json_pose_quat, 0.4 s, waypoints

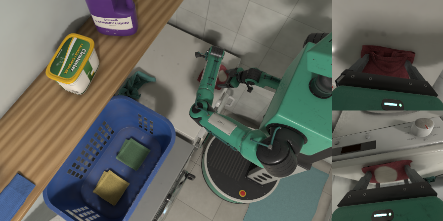R 384 -221 25, 67 -2 -74, 2 100 -1, 99. L 486 -221 19, 9 -1 -100, -1 -100 1, 107. Base. Camera 293 577 1403, 19 -31 -93, -87 -49 -2
{"right": {"position": [0.384, -0.221, 0.025], "rotation": [0.358, 0.008, 0.934, -0.007], "gripper": 0.099}, "left": {"position": [0.486, -0.221, 0.019], "rotation": [0.007, 0.999, -0.004, 0.044], "gripper": 0.107}, "base": [0.000, 0.000, 0.000]}

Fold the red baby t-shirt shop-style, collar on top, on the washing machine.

{"right": {"position": [0.390, -0.221, 0.024], "rotation": [0.353, 0.007, 0.936, -0.008], "gripper": 0.096}, "left": {"position": [0.498, -0.221, 0.017], "rotation": [0.007, 0.999, -0.008, 0.047]}, "base": [0.000, 0.001, 0.000]}
